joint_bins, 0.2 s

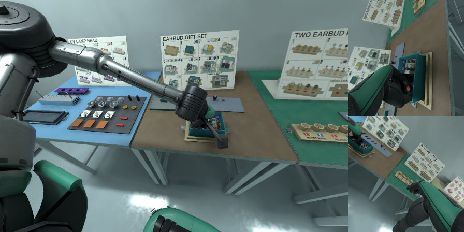R joints 92 135 -56 132 120 -68 -10, 302 -422 235, 0 0 -100, 98 21 0, 96, tips 15 -12 123, 21 106 124, 4 106 125, -13 107 122, -28 104 102. L joints 127 37 -120 129 55 -66 62, 468 78 62, 14 34 -93, -85 53 6, 13, tips 15 -27 124, 15 -67 126, 6 -44 69, -10 -40 61, -22 -40 56. Torso joints 178. Base. Camera 172 32 421, 62 30 -72, 36 -93 -8

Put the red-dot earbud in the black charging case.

128 128 128 128 128 128 128 255 128 128 128 128 128 128 128 128 128 128 128 128 128 128 128 138 127 130 129 140 128 125 40 128 128 128 128 128 128 128 128 128 128 128 128 128 128 128 128 128 128 128
